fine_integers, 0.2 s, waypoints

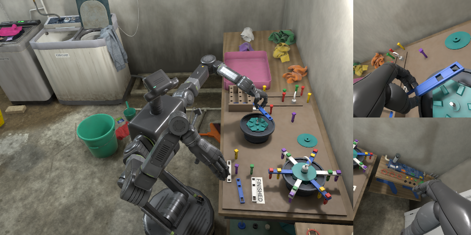R 431 -259 501, 0 0 -100, 100 0 0, 96, tips 15 -12 123, 21 106 124, 4 106 125, -13 107 122, -28 104 102. L 380 498 185, 0 0 -100, -61 -79 0, 16, tips 15 -30 125, 24 -61 126, 6 -61 125, -10 -43 56, -22 -42 51. Base. Camera 749 -856 1352, -44 61 -66, 86 50 -12
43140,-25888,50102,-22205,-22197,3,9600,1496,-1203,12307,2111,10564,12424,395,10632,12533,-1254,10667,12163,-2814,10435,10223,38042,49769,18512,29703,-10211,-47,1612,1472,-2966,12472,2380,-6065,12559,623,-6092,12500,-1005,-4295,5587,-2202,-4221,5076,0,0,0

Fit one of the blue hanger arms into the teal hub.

43148,-25859,50107,-22204,-22199,5,9600,1492,-1200,12307,2112,10562,12425,393,10631,12533,-1256,10665,12164,-2816,10434,10224,39677,43883,18695,28144,-13887,-11,116,1758,-5249,11748,2180,-4884,12155,615,-5092,12052,-1035,-4235,5613,-2166,-4221,5066,-5,4,-2
